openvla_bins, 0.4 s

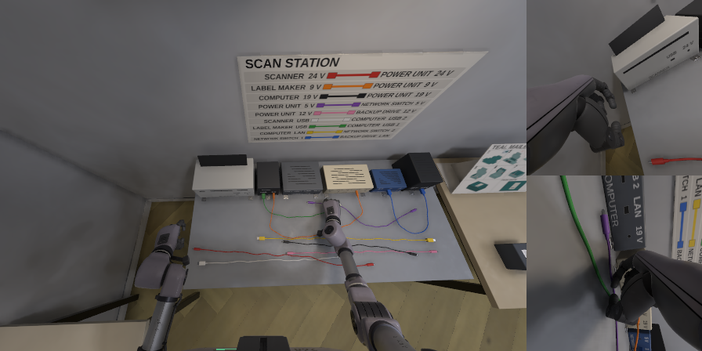R 375 166 944, 60 0 80, -32 -91 25, 3, tips 15 33 108, 22 58 110, 5 43 74, -11 40 66, -27 37 60. L -334 246 731, -2 31 95, 20 93 -30, 13, tips 16 -27 108, 23 -66 109, 5 -43 74, -11 -40 66, -27 -38 59. Base. Head 0 66. Camera 934, 0 -41 -91

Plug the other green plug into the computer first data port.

128 128 128 128 128 128 0 128 132 128 128 123 128 128 128 128 128 128 128 128 128 128 128 128 128 128 128 128 33 128 128 128 128 128 128 128 128 128 128 128 128 128 128 128 128 128 128 128 128
